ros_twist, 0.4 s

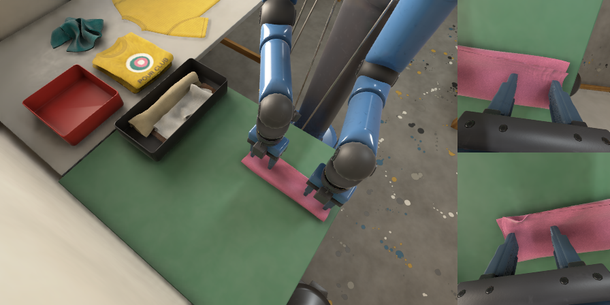R 382 189 823, 0 0 -100, -33 94 1, 51. L 324 363 823, 0 0 -100, -32 95 0, 50. Base. Camera 652 426 1503, -25 -39 -88, -85 52 1

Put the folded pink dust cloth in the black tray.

right_twist: {linear: {x: 0.000, y: 0.001, z: -0.014}, angular: {x: 0.00, y: 0.00, z: 0.00}}
right_gripper: {position: 0.051}
left_twist: {linear: {x: -0.001, y: 0.000, z: -0.010}, angular: {x: 0.00, y: 0.00, z: 0.00}}
left_gripper: {position: 0.050}
cmd_vel: {linear: {x: 0.000, y: 0.000}, angular: {z: 0.000}}
